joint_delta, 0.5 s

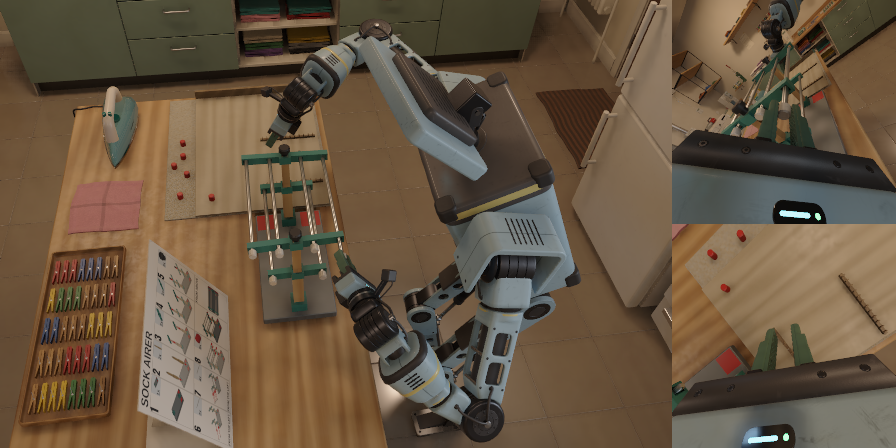R joints 128 69 -103 116 -112 78 75, 523 -389 165, 40 -18 -90, -43 -90 0, 21. L joints 36 40 1 133 -72 62 -91, 390 146 270, 19 -98 -11, -58 -2 -82, 17. Torso joints 418. Base. Camera 532 995 1384, -9 -65 -76, -99 12 2

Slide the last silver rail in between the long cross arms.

L515492473503481492511483 B500500500
